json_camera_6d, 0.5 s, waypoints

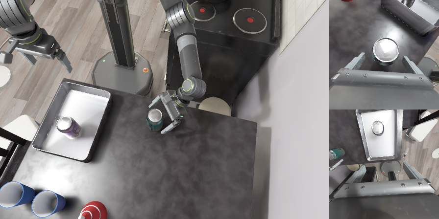R -357 -141 674, -4 39 92, -97 -23 6, 110. L -26 35 870, -62 54 58, -42 -84 34, 110. Camera 891, 4 -40 -92
{"right": {"position": [-0.357, -0.141, 0.674], "rotation": [-0.232, 0.890, -0.392, -0.972, -0.229, 0.056], "gripper": 0.110}, "left": {"position": [-0.026, 0.035, 0.870], "rotation": [-0.668, 0.034, -0.744, -0.419, -0.843, 0.338], "gripper": 0.110}}

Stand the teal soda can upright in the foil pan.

{"right": {"position": [-0.356, -0.142, 0.674], "rotation": [-0.232, 0.890, -0.393, -0.972, -0.228, 0.057], "gripper": 0.110}, "left": {"position": [-0.039, 0.048, 0.884], "rotation": [-0.670, 0.029, -0.742, -0.416, -0.843, 0.342], "gripper": 0.059}}
